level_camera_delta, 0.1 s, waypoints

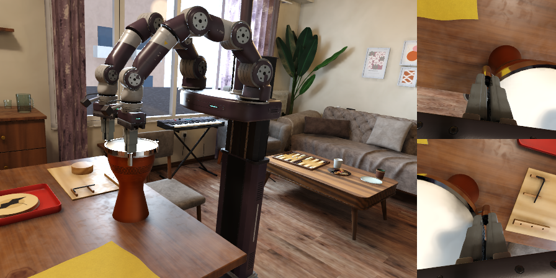R -350 285 1061, 1 100 0, -91 1 42, 8. L -232 283 926, 0 100 1, -66 -1 75, 8. Base. Camera 575, 2 24 97, 100 -8 0

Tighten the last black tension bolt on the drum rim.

R499500500500499500492 L500500499500499500492 B500500500
